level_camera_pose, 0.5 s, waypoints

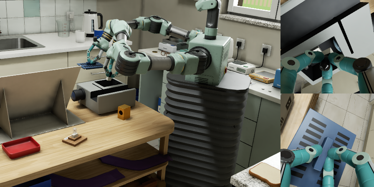R -248 531 1923, -49 82 -29, -51 0 86, 7, tips 0 -18 145, 6 5 144, -6 6 143. L -123 532 1709, -22 97 5, -75 -14 -65, 10, tips 0 11 147, 13 -8 146, -12 -7 146. Base. Camera 703, 2 35 94, 100 -6 0
R438633731451582471449500586007t500500500i500500500m500500500 L469633677478597505425486435010t500500500i500500500m500500500 B500500500

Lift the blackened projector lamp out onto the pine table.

R438633731451582471449500586021t500534476i487475483m510476486 L468632626463593491436468430000t500489495i487509492m512507493
